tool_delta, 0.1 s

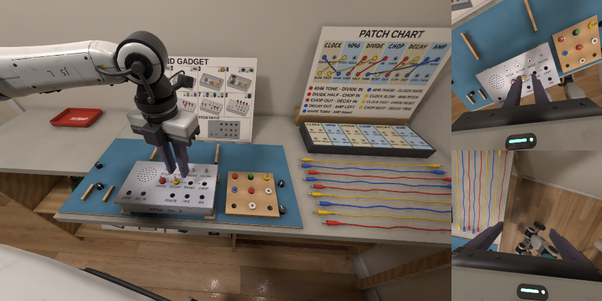R 437 203 22, 0 100 0, 3 0 -100, 128. L -120 341 277, 0 100 0, 95 0 -32, 26. Base. Camera 457, 0 70 71, 100 0 0

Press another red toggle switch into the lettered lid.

R500500500 L524534491500500500500 B500500500
